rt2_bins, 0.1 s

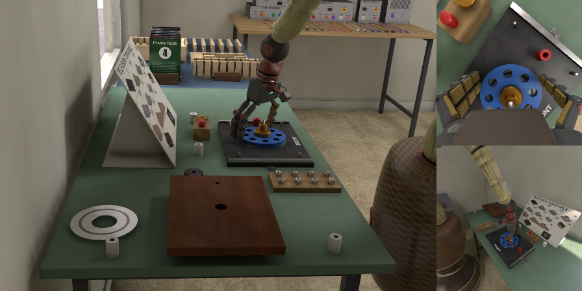R 563 -226 27, 18 -10 -98, -50 -86 0, 131. Base. Camera 302 1187 577, 23 -89 -38, -96 -27 4

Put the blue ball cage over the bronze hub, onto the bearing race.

0 128 128 128 128 128 128 0 128 128 128
